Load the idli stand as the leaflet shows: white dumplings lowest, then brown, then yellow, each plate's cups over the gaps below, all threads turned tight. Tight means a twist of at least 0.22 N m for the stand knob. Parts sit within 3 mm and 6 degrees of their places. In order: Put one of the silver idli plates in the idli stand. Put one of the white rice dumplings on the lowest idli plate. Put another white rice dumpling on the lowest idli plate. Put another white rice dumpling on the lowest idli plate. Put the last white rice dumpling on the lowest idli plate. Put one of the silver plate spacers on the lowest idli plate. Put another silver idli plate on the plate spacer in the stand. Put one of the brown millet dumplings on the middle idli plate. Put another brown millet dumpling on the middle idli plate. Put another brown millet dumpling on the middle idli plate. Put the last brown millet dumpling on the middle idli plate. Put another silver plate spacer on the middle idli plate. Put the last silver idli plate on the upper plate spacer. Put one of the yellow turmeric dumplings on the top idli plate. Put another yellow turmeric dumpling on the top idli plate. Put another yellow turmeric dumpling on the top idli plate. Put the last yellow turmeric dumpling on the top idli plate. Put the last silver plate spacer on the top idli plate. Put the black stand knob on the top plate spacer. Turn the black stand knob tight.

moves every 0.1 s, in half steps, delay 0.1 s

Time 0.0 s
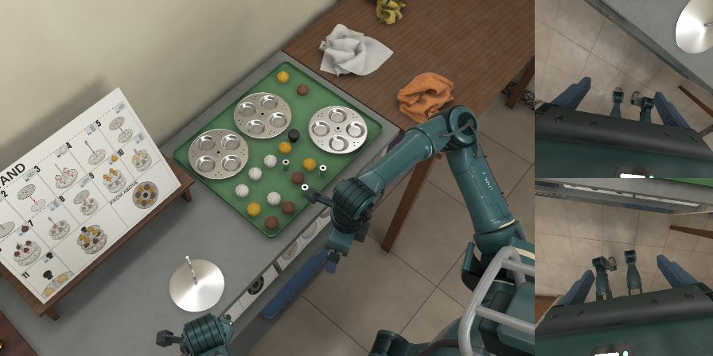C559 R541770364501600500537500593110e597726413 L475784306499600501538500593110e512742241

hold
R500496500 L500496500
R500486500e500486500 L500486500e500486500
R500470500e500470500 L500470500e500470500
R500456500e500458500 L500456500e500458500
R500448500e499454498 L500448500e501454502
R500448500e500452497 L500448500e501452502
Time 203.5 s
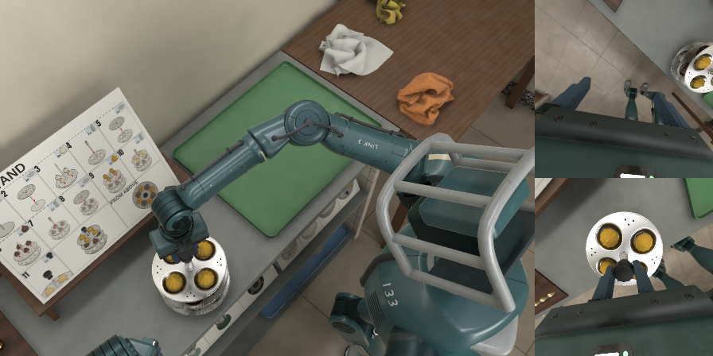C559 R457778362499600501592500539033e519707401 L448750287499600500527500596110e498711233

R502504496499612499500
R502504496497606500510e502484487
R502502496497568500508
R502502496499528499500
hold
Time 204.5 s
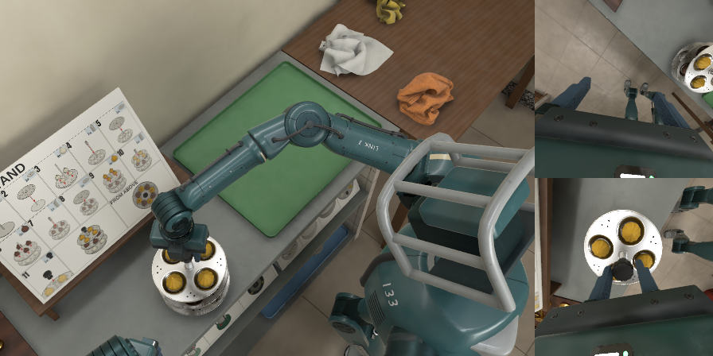C559 R457778361500600500600500500041e519706400 L448750287499600501527500596110e498711233

R500500500501386501500
R500500500501386499500e497516508
R500500500501386501500
R500500500501384501500e497514508
R500500500501386501500
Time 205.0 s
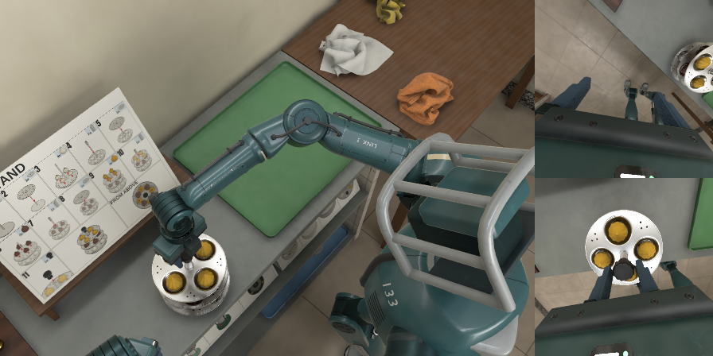C559 R457778361499600500552500585041e519709403 L448750287499600501527500596110e498711233

R500500500501384499500e497514503
R500500500501384499500
R500500500501384501500e497508503
R500500500501386501500
R500500500501386501500
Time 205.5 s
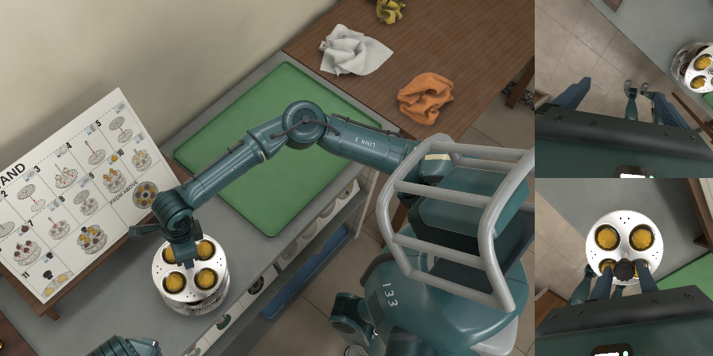C559 R457778361500600500454500589041e518712405 L448750287499600501527500596110e498711233

R500500500501386499500e499512501
R500500500501386501500
R500500500501386501500e499506501
R500500500501386501500
R500500500503386500500
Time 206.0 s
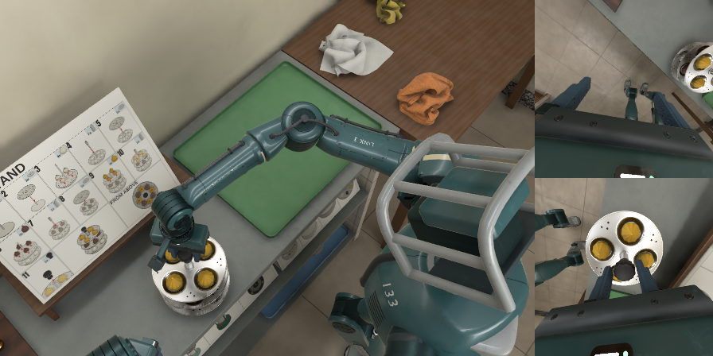C559 R457778361500600500400500507041e518715406 L448750287499600500527500596110e498711233

R500500500503386500500e500506500
R500500500500386500500
R500500500500386500500
R501502501501386501500e497508503
R500500500501386501500
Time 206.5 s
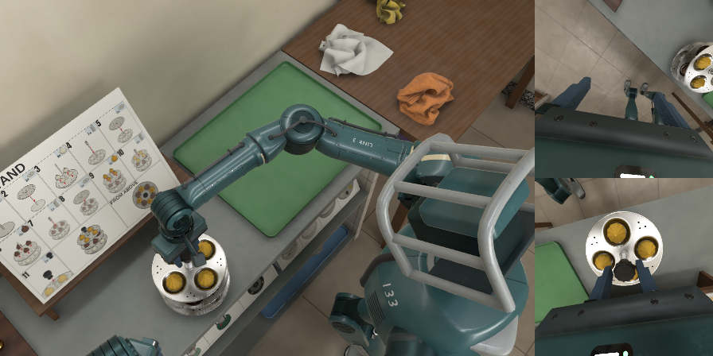C559 R457778361501600500442500419041e517718406 L448750287499600501527500596110e498711233

R500500500501386501500
R500500500500394500500e500502500
R500500500500430500500
hold
R500500500500494500500
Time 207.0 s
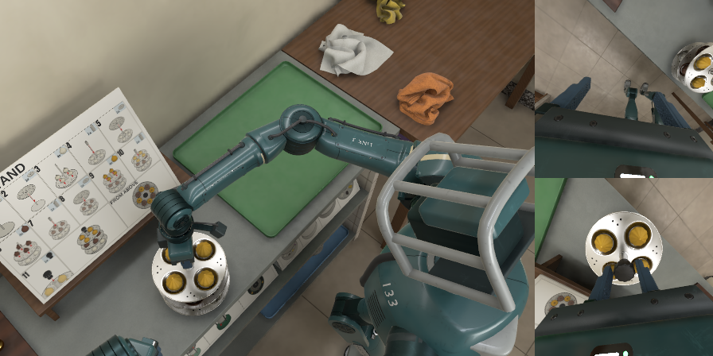C559 R457778361500600500520500402041e517719406 L448750287499600500527500596110e498711233

R500500500500500500496
hold
R500500500500500500496
hold
R500500500500500500496
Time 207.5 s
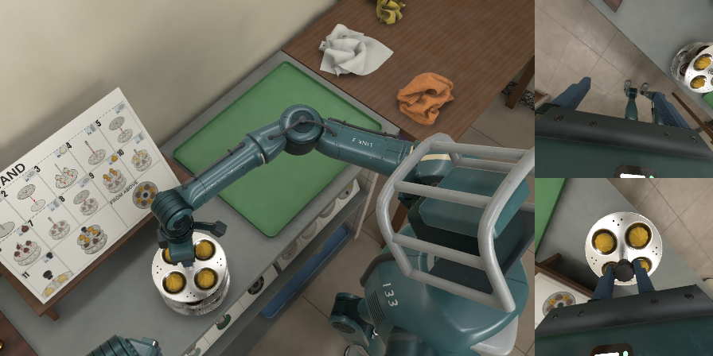C559 R457778361500600500521500402033e517719406 L448750287499600501527500596110e498711233

hold
R500500500500500500496
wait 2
R500502500500546500500
R500502500500592500500
R500504500499614499500e500492497
R500504500499614499500
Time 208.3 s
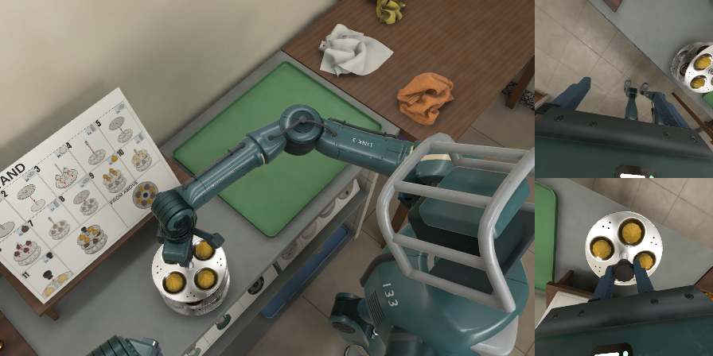C559 R457778361500600500479500402032e517719406 L448750286499600501527500596110e498711233

R500504500499616499500
R500504500499616499500
R500504500499614499500e501492499
R501504501500616500500
R501504501500616500500
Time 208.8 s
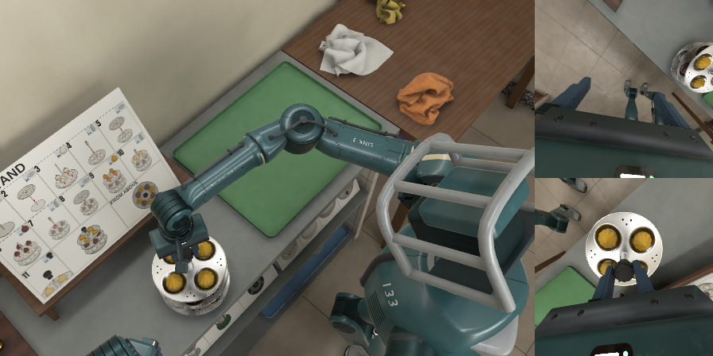C559 R457778361500600500406500467032e517717406 L448750287499600501527500596110e498711233

R501504501499616499500e500492497
R501504501499614499500
R503504503499614499500e503486497
R503504503499614499500
R504504502499614499500
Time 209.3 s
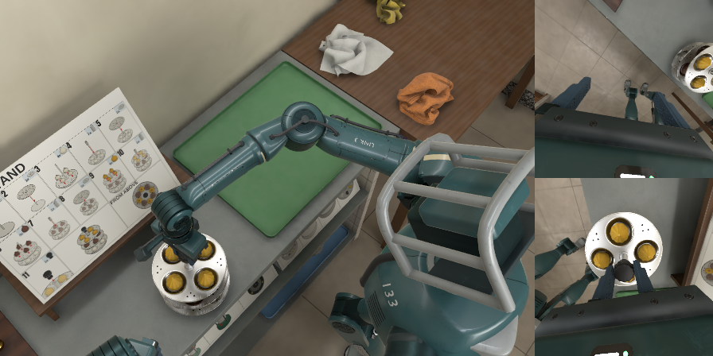C559 R457778361499600500423499564032e518714405 L448750286499600501527500596110e498711233

R504504502497614497500e499492496
R503504500497614497500
R503504500497616497500e502486493
R504504499497616497500
R504504499499616499500
